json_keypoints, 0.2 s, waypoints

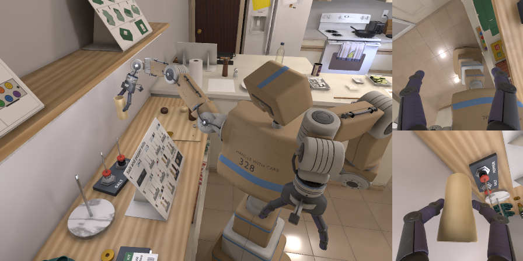R 81 -805 290, 50 -14 -85, 27 96 0, 46, tips 0 -31 146, 0 32 146. L 378 157 374, 0 0 -100, 0 -100 0, 126, tips 0 75 146, 0 -74 147. Base. Camera 800 150 902, -69 -45 -56, -55 83 1
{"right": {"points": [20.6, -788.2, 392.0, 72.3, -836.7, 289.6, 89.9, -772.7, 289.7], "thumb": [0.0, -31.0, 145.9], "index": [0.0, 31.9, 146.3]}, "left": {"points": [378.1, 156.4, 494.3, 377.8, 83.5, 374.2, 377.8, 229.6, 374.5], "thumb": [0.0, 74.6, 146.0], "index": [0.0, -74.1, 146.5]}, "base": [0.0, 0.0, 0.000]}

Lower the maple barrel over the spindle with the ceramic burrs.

{"right": {"points": [68.2, -785.0, 392.0, 130.9, -812.5, 290.1, 132.2, -760.7, 290.1], "thumb": [0.0, -8.4, 139.0], "index": [0.0, -1.7, 134.5]}, "left": {"points": [378.2, 156.9, 494.1, 377.9, 84.0, 374.0, 377.9, 230.1, 374.1]}, "base": [0.1, 0.0, 0.000]}
